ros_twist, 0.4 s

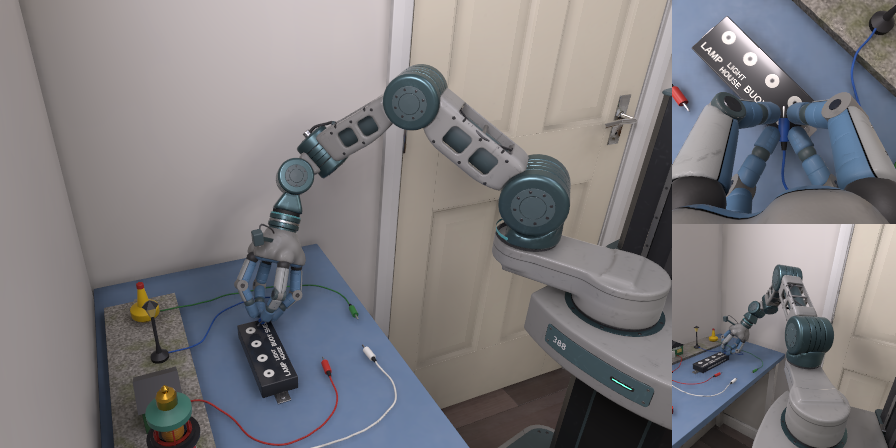R 521 -408 56, 47 30 -83, -10 -91 -39, 19, tips 0 -18 156, 18 0 156, 0 20 156, -19 0 156. Camera 881 338 699, -50 -72 -48, -82 57 1

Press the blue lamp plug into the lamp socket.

twist: {linear: {x: -0.001, y: -0.001, z: -0.011}, angular: {x: 0.00, y: 0.00, z: 0.00}}
gripper: {position: 0.020}
thumb: {thumb_x: 0.000, thumb_y: -0.004, thumb_z: 0.001}
index: {index_x: 0.006, index_y: 0.000, index_z: 0.001}
middle: {middle_x: 0.000, middle_y: 0.004, middle_z: 0.004}
ring: {ring_x: -0.003, ring_y: 0.000, ring_z: 0.004}
